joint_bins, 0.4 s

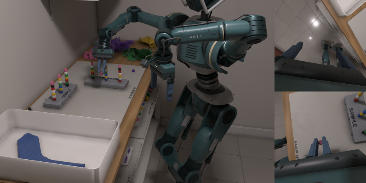R joints 106 68 -113 108 -76 51 -23, 485 -256 146, 29 42 -86, 83 -55 1, 14. L joints -28 131 33 103 125 -80 32, 428 311 278, 0 0 -100, 0 -100 0, 110. Torso joints 430. Base. Camera 942 1213 805, -37 -81 -46, -91 41 1

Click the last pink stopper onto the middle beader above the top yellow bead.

139 185 141 141 136 166 95 17 128 128 128 128 128 128 128 255 128 128 128 128
